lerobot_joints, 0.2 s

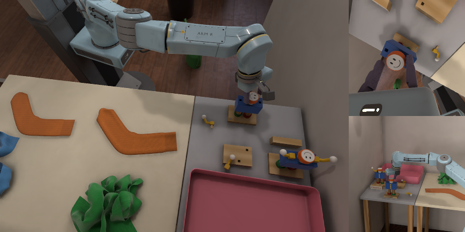R joints 34 72 73 52 125 -90 77, 779 -179 150, 28 -19 -94, -56 -83 1, 52. Torso joints 460. Camera 713 -565 701, -22 38 -90, 91 40 -5
{"j1.pos": 34.4, "j2.pos": 72.4, "j3.pos": 73.4, "j4.pos": 51.9, "j5.pos": 125.4, "j6.pos": -90.4, "j7.pos": 77.2, "grip.pos": 72, "t1.pos": 460.1}

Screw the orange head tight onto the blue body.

{"j1.pos": 36.4, "j2.pos": 75.2, "j3.pos": 79.5, "j4.pos": 50.3, "j5.pos": 124.6, "j6.pos": -88.1, "j7.pos": 53.3, "grip.pos": 72, "t1.pos": 460.2}
